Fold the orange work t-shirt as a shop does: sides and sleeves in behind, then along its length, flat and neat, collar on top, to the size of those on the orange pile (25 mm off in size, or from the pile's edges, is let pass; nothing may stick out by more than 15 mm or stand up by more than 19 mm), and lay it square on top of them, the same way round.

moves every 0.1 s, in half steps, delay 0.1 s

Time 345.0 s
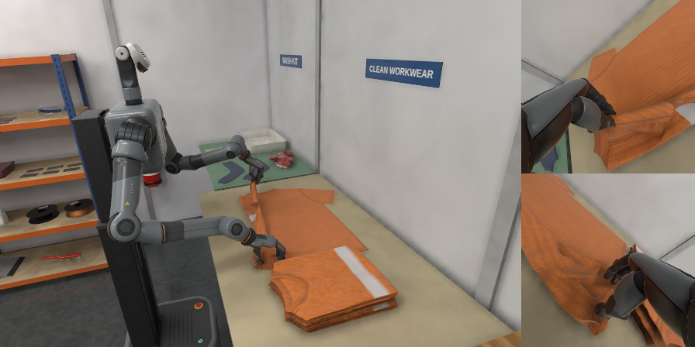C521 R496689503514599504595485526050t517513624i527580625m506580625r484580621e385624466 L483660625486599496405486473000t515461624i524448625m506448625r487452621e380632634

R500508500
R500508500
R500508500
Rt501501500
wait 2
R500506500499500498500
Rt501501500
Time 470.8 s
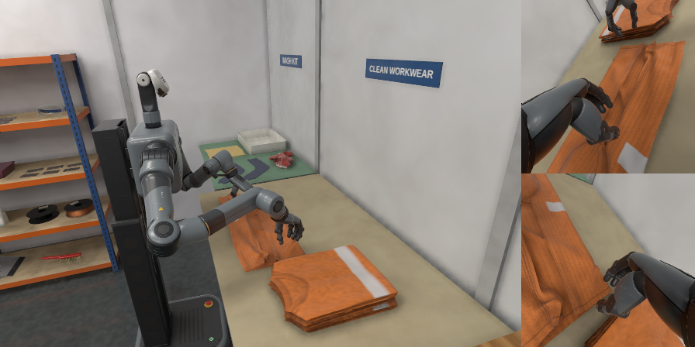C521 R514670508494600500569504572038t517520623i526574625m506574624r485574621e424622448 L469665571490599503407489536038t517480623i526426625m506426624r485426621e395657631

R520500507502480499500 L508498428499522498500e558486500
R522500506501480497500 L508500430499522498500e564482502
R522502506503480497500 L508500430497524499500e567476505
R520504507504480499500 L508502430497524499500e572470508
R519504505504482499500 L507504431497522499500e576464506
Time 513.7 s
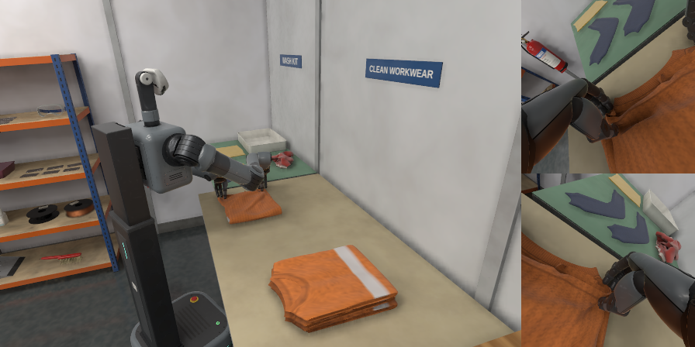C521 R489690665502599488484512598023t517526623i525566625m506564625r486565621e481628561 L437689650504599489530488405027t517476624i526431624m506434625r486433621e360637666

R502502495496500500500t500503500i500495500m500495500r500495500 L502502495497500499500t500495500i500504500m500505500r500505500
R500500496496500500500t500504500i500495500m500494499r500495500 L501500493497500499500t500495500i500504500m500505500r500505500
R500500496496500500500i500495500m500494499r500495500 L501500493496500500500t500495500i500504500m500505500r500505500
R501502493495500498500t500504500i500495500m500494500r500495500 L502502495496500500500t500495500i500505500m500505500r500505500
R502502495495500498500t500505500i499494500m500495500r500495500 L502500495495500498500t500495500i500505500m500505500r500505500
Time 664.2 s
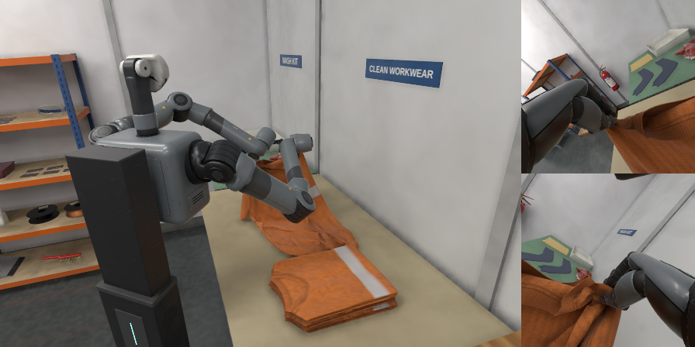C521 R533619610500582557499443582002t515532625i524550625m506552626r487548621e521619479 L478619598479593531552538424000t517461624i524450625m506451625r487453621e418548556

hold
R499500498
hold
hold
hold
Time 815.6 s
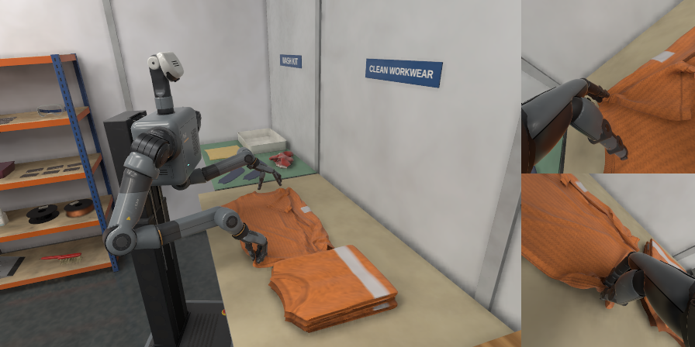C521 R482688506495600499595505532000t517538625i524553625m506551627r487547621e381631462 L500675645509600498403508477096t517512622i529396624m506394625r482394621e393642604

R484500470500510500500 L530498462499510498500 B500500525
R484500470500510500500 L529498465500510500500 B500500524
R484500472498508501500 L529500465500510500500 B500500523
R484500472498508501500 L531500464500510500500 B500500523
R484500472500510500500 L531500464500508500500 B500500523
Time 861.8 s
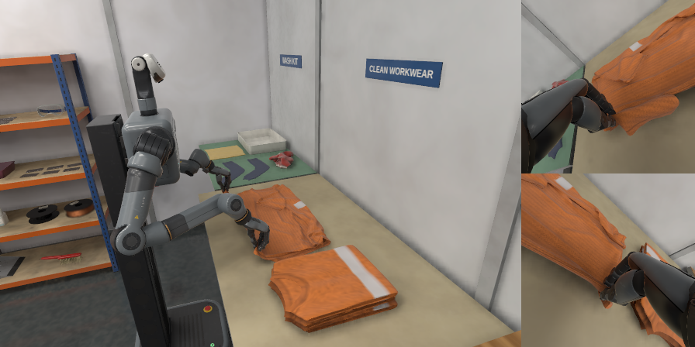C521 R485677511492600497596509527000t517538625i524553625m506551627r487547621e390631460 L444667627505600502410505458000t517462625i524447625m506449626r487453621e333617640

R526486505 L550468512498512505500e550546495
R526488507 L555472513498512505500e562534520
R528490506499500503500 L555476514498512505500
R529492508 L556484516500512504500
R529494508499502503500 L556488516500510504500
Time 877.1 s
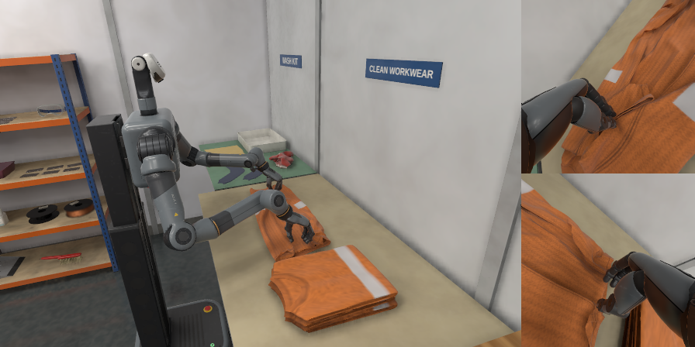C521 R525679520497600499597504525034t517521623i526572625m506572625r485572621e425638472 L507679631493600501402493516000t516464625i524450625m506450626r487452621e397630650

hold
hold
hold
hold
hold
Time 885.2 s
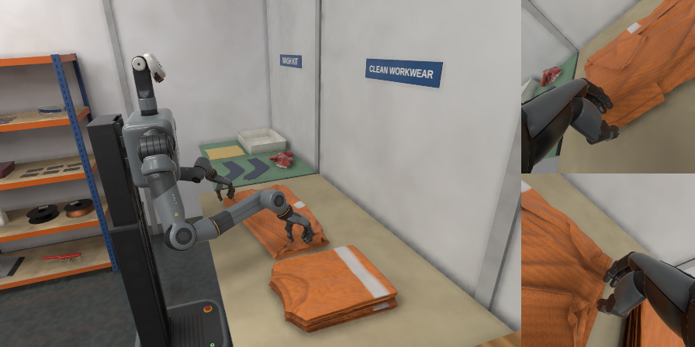C521 R525680520497600499597504525034t517521623i526572625m506572625r485572621e425638472 L443682629497600498412496452035t516479623i526428624m506428625r485428621e332626619

L502524506497504503500
L496520500
L490514496
L482506492
L476502488
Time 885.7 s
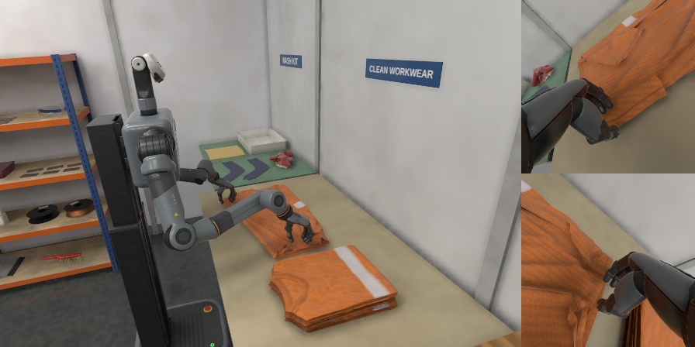C521 R525679520497600499597504525034t517521623i526572625m506572625r485572621e425638472 L442687630494600496411493455035t516479623i526428624m506428625r485428621e335627622

L471502486
L471502486
L470502484
L472500485
L478500487
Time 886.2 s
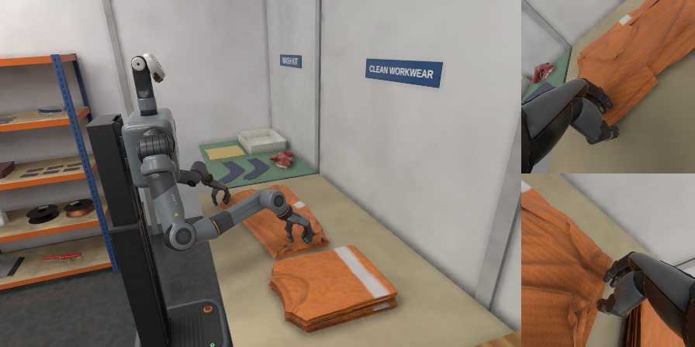C521 R525679520497600499597504525034t517521623i526572625m506572625r485572621e425638472 L434688626494600496411493455035t516479623i526428624m506428625r485428621e327621618

L486500493
hold
hold
hold
L496502500503500497500
L490504497506500493500
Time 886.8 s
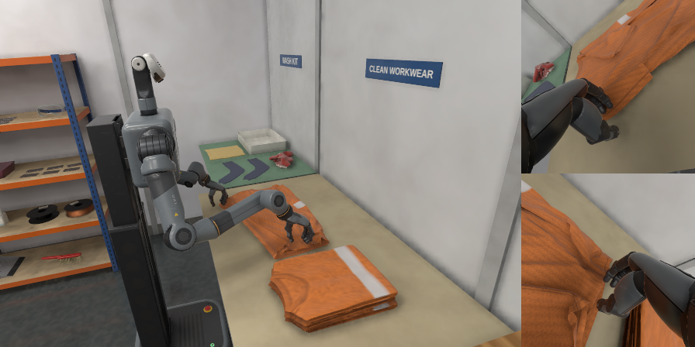C521 R525679520497600499597504525034t517521623i526572625m506572625r485572621e425638472 L432688625495600497411494455035t516479623i526428624m506428625r485428621e325619616

L487506494505498491500
L489504494504496490500
L489506494504496490500
L489506494505498491500
hold
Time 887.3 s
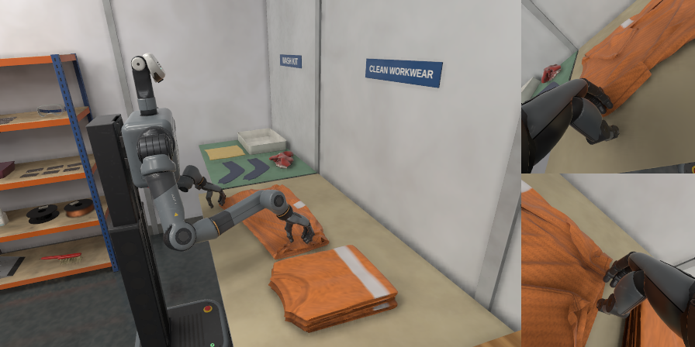C521 R525679520497600499597504525034t517521623i526572625m506572625r485572621e425638472 L429689624502600501412502453035t516479623i526428624m506428625r485428621e321616609

hold
hold
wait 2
L500500500
L500502500
hold
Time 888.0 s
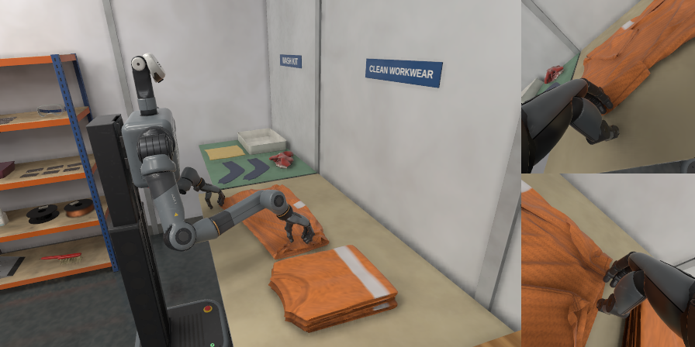C521 R525679520497600499597504525034t517521623i526572625m506572625r485572621e425638472 L429690623504600502412505453035t516479623i526428624m506428625r485428621e320615607

L500502500
L500502500
L500500500
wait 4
Lt501499500
Lm500501500
L500500500501498497500t500495500i500504500m500505500r500504500
L503500501502498495500m500505500
L503500501t500496500i500504500m500505500r500504500
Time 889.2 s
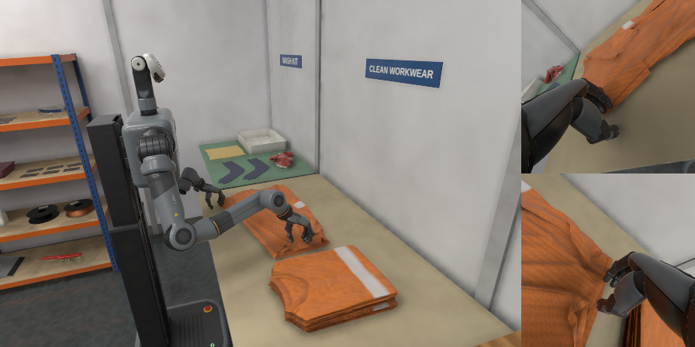C521 R525679520497600499597504525034t517521623i526572625m506572625r485572621e425638472 L429690623505600503412505452032t517477623i526428624m506430625r485429621e320615606

L503500501t500496500i500504500m500505500r500504500
L503500503t500496500i500504500m500505500r500504500
L503500503i500504500m500505500r500504500
L503500503t500496500i500504500m500506500r500504500
Lt500496500i500504500m500506500r500504500
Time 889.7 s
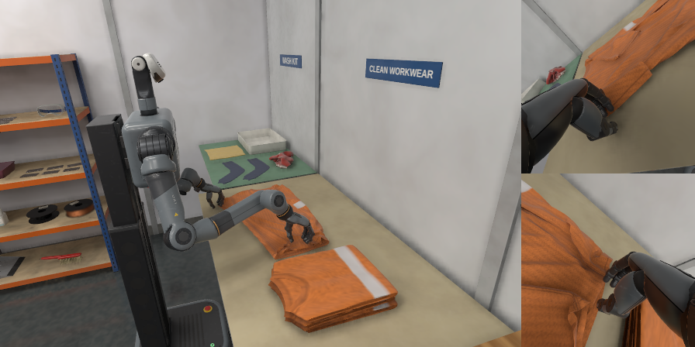C521 R525679520497600499597504525034t517521623i526572625m506572625r485572621e425638472 L430690624506600503412507452017t517471623i525436624m506439625r486436621e321616605

L503500501t500496500i500504500m500506500r500504500
L503500503t500496500i500504500m500506499r500504500
L503500503t500496500i500504500m500506499r500504500
L503500501t500496500i500504500m500505500r500504500
L503500501t500496500i500505500m500504500r500504500
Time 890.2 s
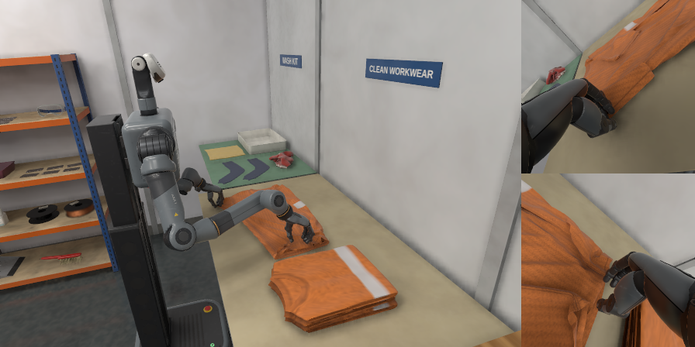C521 R525679520497600499597504525034t517521623i526572625m506572625r485572621e425638472 L430690624506600503412507452004t517465623i525441625m506447624r486442621e321616606

Lt500496500i500505500m500504500r500504500
L500502500t500496500i500505500r500505500
Lt500495500i500505500r500505500
Lt500495500i500505499r500505500
Lt500494500i500505499r500504500
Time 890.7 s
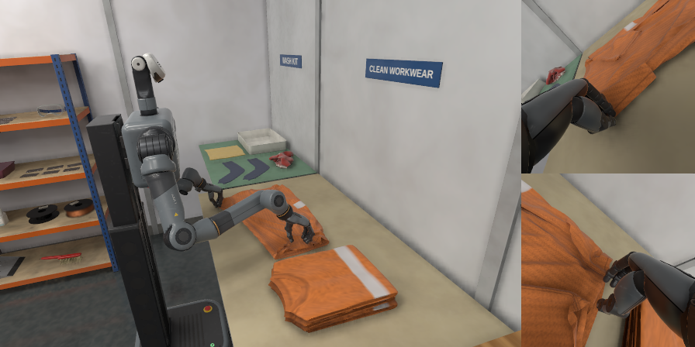C521 R525679520497600499597504525034t517521623i526572625m506572625r485572621e425638472 L431690624506600503412507452000t517461624i524447625m506451625r487449621e322617606

Lt500495499i500503499m500502499
Lt501491497i499506498m500503499
Lt501486495i499509497m500505498
Lt502484494i499511496m500506497
Lt502484494
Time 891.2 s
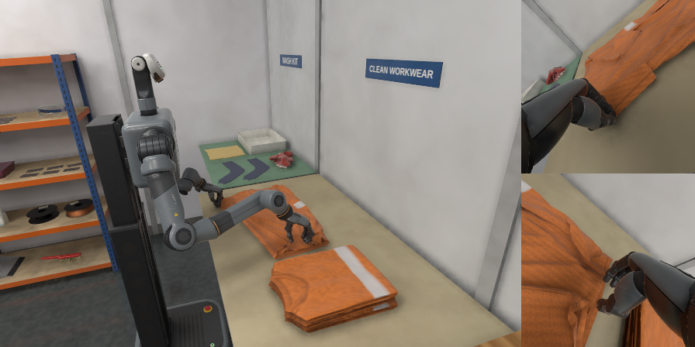C521 R525679520497600499597504525034t517521623i526572625m506572625r485572621e425638472 L431690624506600503412507452000t517459624i524449625m506451625r487453621e321617606

Lm500505497
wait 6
L497482499502498495500
L496464495505494491500
L495456493505494491500
L497458493504496494500
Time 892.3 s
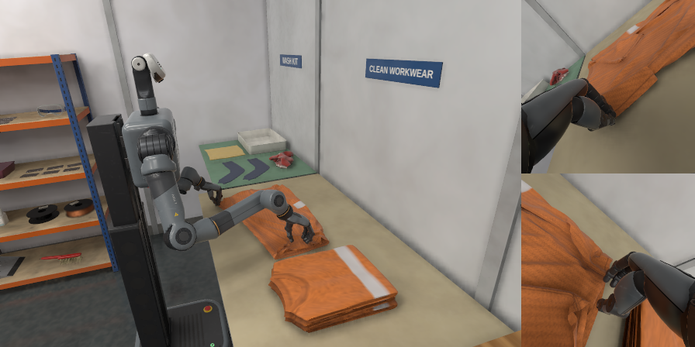C521 R525679520497600499597504525034t517521623i526572625m506572625r485572621e425638472 L430686624509599505414511451000t516458624i524450625m506452625r487453621e320614602

L500460496
L502462499t501499500i500499500m500497500r500496500
L504462499t500500499i500498500
L506462498
L508464499
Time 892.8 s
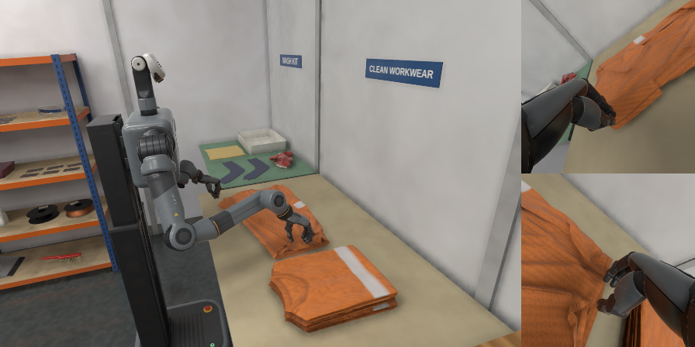C521 R525679520497600499597504525034t517521623i526572625m506572625r485572621e425638472 L431675623512599507415514449000t516460624i524449625m506449625r487450621e317611600

L510466498
L506478500t501496499i500499500m500500499
hold
hold
Lt501495499m500501500
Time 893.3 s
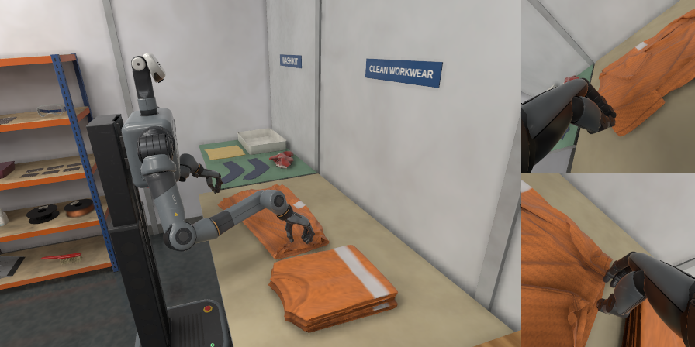C521 R525679520497600499597504525034t517521623i526572625m506572625r485572621e425638472 L432668623512599507415514449000t516461624i524451625m506449624r487449621e317611601

hold
Lt501496499i500498500
Lt501497499i500498500
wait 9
Li500497500
hold
hold
hold
hold
hold
hold
Lt500497499
hold
Li500498500
Lt501496499i500498500
Li500498500
hold
hold
hold
hold
hold
hold
hold
hold
Lt501497499
hold
hold
Lt501496499
hold
hold
L503512503498502501500t500497499i501494501m500499500r500499500e503508514
L507522506497502503500t500505500i501489502m500492501r499492501e511516522
L507522512496502506500t500516500i502481502m500481502r498482501
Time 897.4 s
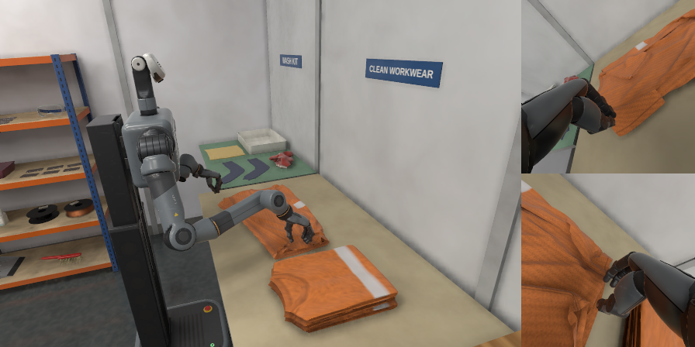C521 R525679520497600499597504525034t517521623i526572625m506572625r485572621e425638472 L432669623512599507415513450000t515461624i524450625m506449625r487448621e318612602

L507520519495502509500t501522500i502476500m500479500r498479500
L524536523494502513500m500485499r499486499
L540550525493504514500i501490498r499492499
L536544520491504515500t500502500r500497500
L522530511493502514500m500499500
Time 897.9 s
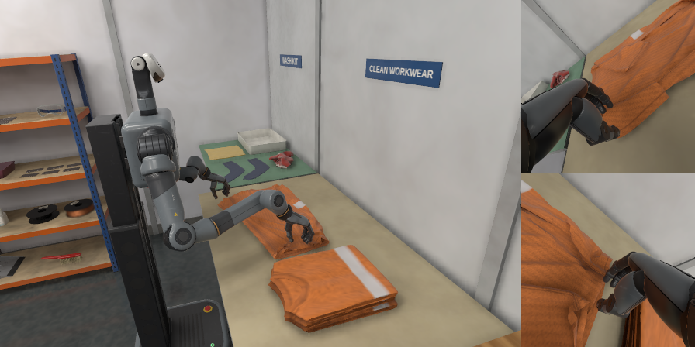C521 R525679520497600499597503525034t517521623i526572625m506572625r485572621e425638472 L438678628502600501413503451040t516482624i526425625m506426625r485426621e326621612

L511522506497502508500
L508520503t501499500i500501500
L502522499
L497522497500500500500
L488516492
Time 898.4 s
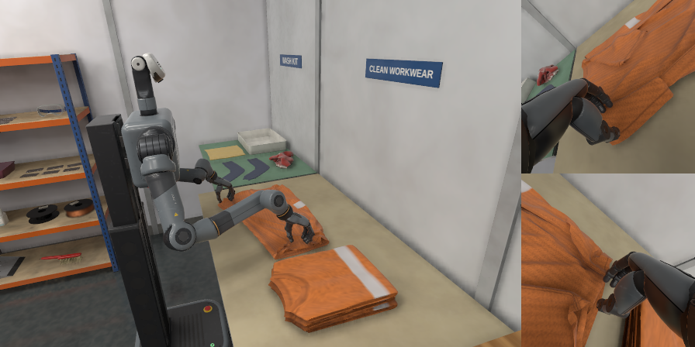C521 R525679520497600499597503525034t517521623i526572625m506572625r485572621e425638472 L441686630496600498412495453040t517482624i526425625m506425625r485425621e332627616

L478506487
L472502485
L471502486
L471502486
L472502483
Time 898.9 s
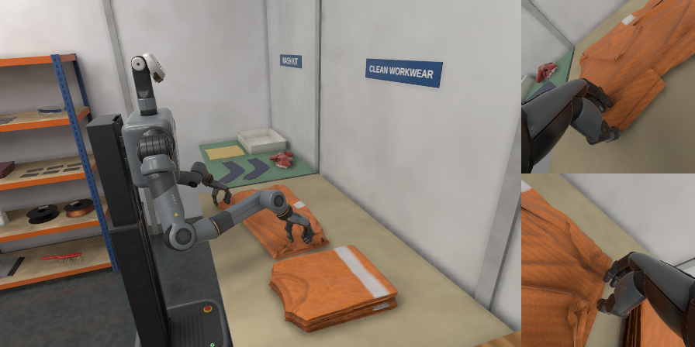C521 R525679520497600499597504525034t517521623i526572625m506572625r485572621e425638472 L434688626496600498412495453040t517482624i526425625m506425625r485425621e326622612

L474502484
L478504487
L487502494
hold
L500500500
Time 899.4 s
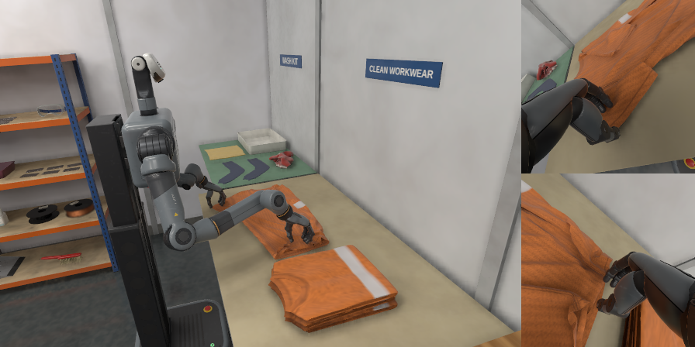C521 R525679520497600499597504525034t517521623i526572625m506572625r485572621e425638472 L429689623496600498412495453040t517482624i526425625m506425625r485425621e323618609

L500500500
L500498500500498500500t500497500i500503500m500503500r500503500e500500504
L497488499501494497500t500496500m500501500r501506500
L496480495504488494500t500498500m500502500r500502500
L488486487507484491500t500497500i500502500m500502500r500505500
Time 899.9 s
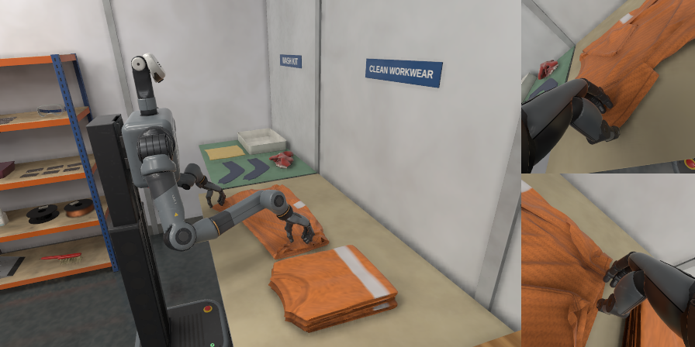C521 R525679520497600499597504525034t517521623i526572625m506572625r485572621e425638472 L429688623497600498413496451036t517479624i526427625m506427625r485428621e322618608

L481498480507482491500t499500500i500501500m500501500r500499500
L484510481505484491500t499500500e492480443
L490516485504486494500t500501500e498490468
L494518491e500500494
L499514498e500504511
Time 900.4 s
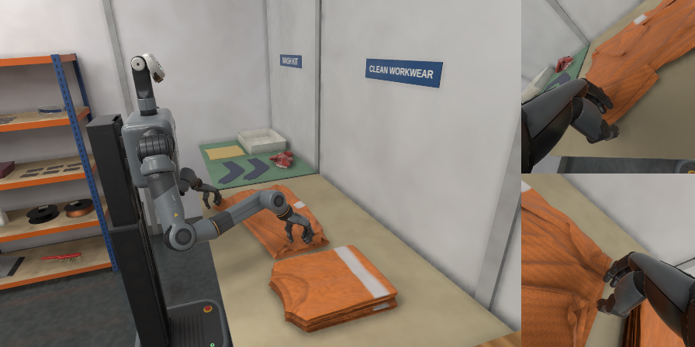C521 R525679520497600499597503525034t517521623i526572625m506572625r485572621e425638472 L426687619504600503421505439034t516478624i526428625m506428625r485428621e320613594

Le501502513
hold
hold
hold
hold
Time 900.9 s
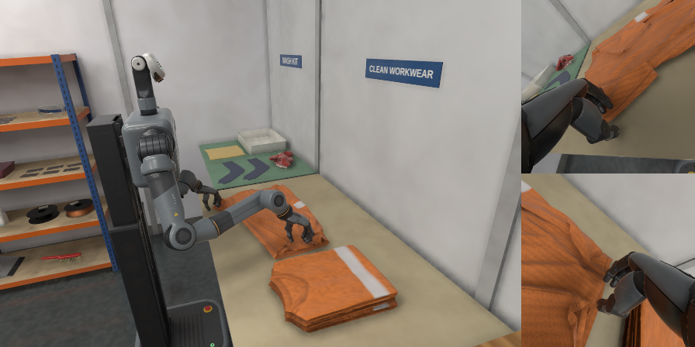C521 R525679520497600499597504525034t517521623i526572625m506572625r485572621e425638472 L426689619504600503422505438034t517479624i526428625m506428625r485428621e320613596

hold
L498502501
hold
L500502500
L500502500
L500504500
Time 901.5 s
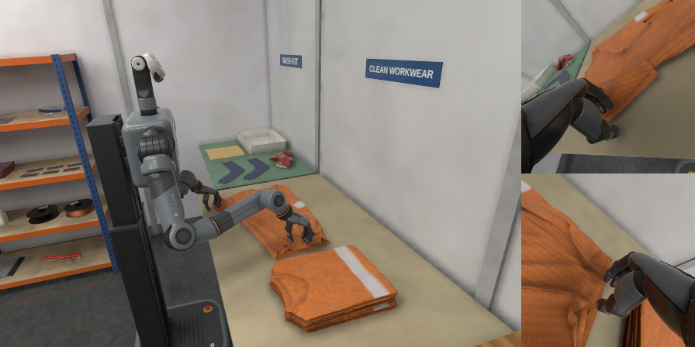C521 R525679520497600499597504525034t517521623i526572625m506572625r485572621e425638472 L425690619504600503422505438034t517479624i526428625m506428625r485428621e320613596

hold
L500500500
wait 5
Lt500496500i500504500m500504500r500504500
L501500502t500494500i500505500m500505500r500505500
L503500503i499505500m500505500r500505500
L504500505t500495500i499505500m500505500r500506500
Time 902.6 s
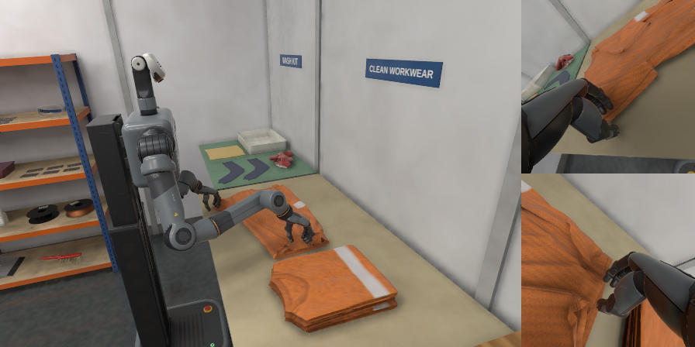C521 R525679520497600499597504525034t517521623i526572625m506572625r485572621e425638472 L425690619504600503422505438028t517476624i525432625m506431625r485431621e320614596

L503500503t500496500i499506500m500505500r500506500
L505500502t500496500i499506500m500505500r501506500
L505500502t500495500i499506500m500505500r501506500
L503500503t500495500i499506500m500505500r501506500
L503500503t500495500i499506500m500505500r501506500
